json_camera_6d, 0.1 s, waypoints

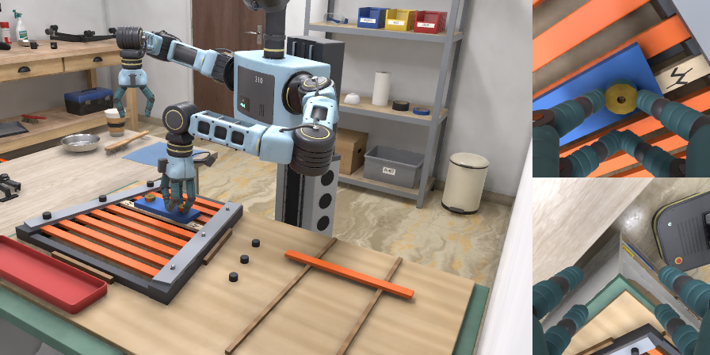R -407 -204 1486, -4 93 38, 97 -6 25, 60, tips 19 -38 131, 19 38 131, -19 37 131, -19 -38 131. L -218 70 1163, -12 93 33, 50 35 -79, 19, tips 19 18 129, 19 -18 131, -19 -4 126, -19 4 126. Base. Camera 587, 4 -92 -38
{"right": {"position": [-0.407, -0.204, 1.486], "rotation": [-0.254, -0.373, 0.892, 0.966, -0.059, 0.250], "gripper": 0.060, "thumb": [0.019, -0.038, 0.131], "index": [0.019, 0.038, 0.131], "middle": [-0.019, 0.037, 0.131], "ring": [-0.019, -0.038, 0.131]}, "left": {"position": [-0.218, 0.070, 1.163], "rotation": [0.858, -0.072, 0.509, 0.500, 0.347, -0.793], "gripper": 0.019, "thumb": [0.019, 0.018, 0.129], "index": [0.019, -0.018, 0.131], "middle": [-0.019, -0.004, 0.126], "ring": [-0.019, 0.004, 0.126]}, "base": [0.000, 0.000, 0.000]}

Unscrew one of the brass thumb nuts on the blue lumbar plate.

{"right": {"position": [-0.406, -0.205, 1.486], "rotation": [-0.254, -0.374, 0.892, 0.966, -0.059, 0.250], "gripper": 0.060, "thumb": [0.019, -0.038, 0.131], "index": [0.019, 0.038, 0.132], "middle": [-0.019, 0.038, 0.131], "ring": [-0.019, -0.038, 0.131]}, "left": {"position": [-0.219, 0.068, 1.164], "rotation": [0.908, -0.033, 0.417, 0.400, 0.363, -0.842], "gripper": 0.005, "thumb": [0.019, 0.013, 0.127], "index": [0.019, -0.009, 0.127], "middle": [-0.019, 0.001, 0.122], "ring": [-0.019, -0.001, 0.122]}, "base": [0.000, 0.000, -0.001]}
